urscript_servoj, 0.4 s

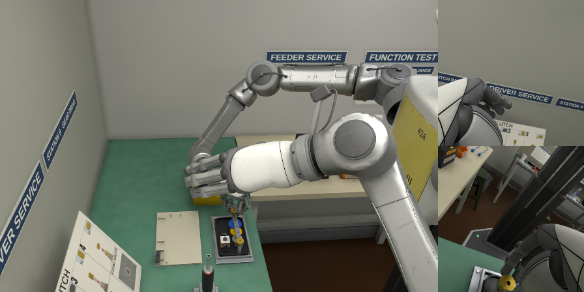R joints 81 35 -124 65 -37 73 29, 536 -173 873, -3 0 -100, -98 18 3, 17, tips 16 35 134, 26 67 135, 7 67 135, -11 44 65. L joints 45 75 -6 135 68 -79 105, 587 267 1394, 34 -66 -67, -90 -43 -3, 104, tips 9 10 133, 25 -112 135, 7 -113 135, -11 -113 131. Torso joints 832. Camera 600 762 1776, 0 -83 -56, -100 -2 4
servoj([1.4101, 0.6164, -2.1611, 1.1307, -0.6416, 1.2823, 0.5143]) # right
rq_move(214) # right
set_thumb([0.016, 0.035, 0.134]) # right
set_index([0.026, 0.067, 0.135]) # right
set_middle([0.007, 0.067, 0.135]) # right
set_ring([-0.011, 0.044, 0.065]) # right
servoj([0.7868, 1.3098, -0.1126, 2.3534, 1.1954, -1.3778, 1.8341]) # left
rq_move(0) # left
set_thumb([0.009, 0.010, 0.133]) # left
set_index([0.025, -0.112, 0.135]) # left
set_middle([0.007, -0.113, 0.135]) # left
set_ring([-0.011, -0.113, 0.131]) # left
set_torso([0.832])

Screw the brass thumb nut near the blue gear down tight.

servoj([1.3291, 0.8449, -2.0981, 1.3647, -0.4142, 0.8542, 0.9601]) # right
rq_move(252) # right
set_thumb([0.017, 0.048, 0.130]) # right
set_index([0.024, 0.060, 0.134]) # right
set_middle([0.007, 0.060, 0.133]) # right
set_ring([-0.011, 0.045, 0.061]) # right
servoj([0.7866, 1.3097, -0.1129, 2.3522, 1.1954, -1.3773, 1.8330]) # left
